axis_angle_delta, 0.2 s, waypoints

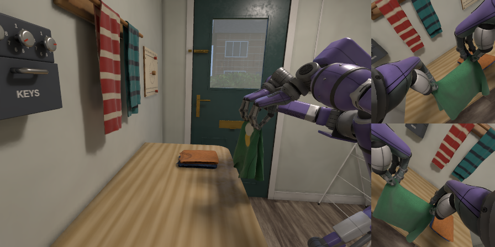R 532 -75 295, 16 8 -98, 98 12 17, 0, tips 13 43 122, 22 56 125, 5 59 126, -12 52 122. L 531 56 295, 15 -13 -98, -98 14 -16, 0, tips 17 -42 123, 16 -58 126, 4 -55 124, -13 -50 122. Base. Camera 757 766 449, 6 -98 -21, -100 -6 2

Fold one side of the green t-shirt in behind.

right position: -0.9 0.1 -0.2; rotation: 0.08 0.76 -0.65 0.7; gripper: 0.0; thumb: 0.6 2.3 -1.1; index: -0.3 -1.6 -0.7; middle: 0.0 -0.9 -0.5; ring: 0.0 0.1 0.0
left position: -0.9 0.1 -0.2; rotation: 0.12 0.99 0.00 0.5; thumb: 0.1 -2.5 -1.2; index: 0.4 2.0 -0.8; middle: 0.0 0.7 -0.3; ring: 0.0 0.0 0.0
base: 0.0 0.0 0.0
